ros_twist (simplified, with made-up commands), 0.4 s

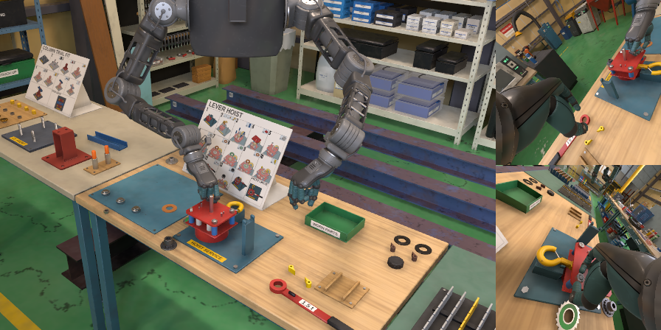R 437 -102 84, 0 0 -100, 84 54 0, 10, tips 18 30 106, 17 66 107, 7 44 66, -10 40 59. L 667 165 214, -1 0 -100, -32 95 1, 17, tips 15 -25 125, 15 -70 125, 6 -43 74, -10 -40 66. Base. Camera 1833 -68 947, -88 6 -46, 6 100 2

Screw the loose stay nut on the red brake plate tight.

right_twist: {linear: {x: 0.002, y: 0.000, z: -0.002}, angular: {x: -0.01, y: 0.00, z: 1.59}}
right_gripper: {position: 0.011}
right_thumb: {thumb_x: 0.000, thumb_y: 0.000, thumb_z: 0.000}
right_index: {index_x: 0.000, index_y: 0.000, index_z: 0.000}
right_middle: {middle_x: 0.000, middle_y: 0.000, middle_z: 0.011}
right_ring: {ring_x: 0.000, ring_y: 0.000, ring_z: 0.008}
left_twist: {linear: {x: 0.000, y: 0.000, z: 0.000}, angular: {x: 0.00, y: 0.00, z: 0.00}}
left_gripper: {position: 0.017}
left_thumb: {thumb_x: 0.000, thumb_y: 0.000, thumb_z: 0.000}
left_index: {index_x: 0.000, index_y: 0.000, index_z: 0.000}
left_middle: {middle_x: 0.000, middle_y: 0.000, middle_z: 0.000}
left_ring: {ring_x: 0.000, ring_y: 0.000, ring_z: 0.000}
cmd_vel: {linear: {x: 0.000, y: 0.000}, angular: {z: 0.000}}
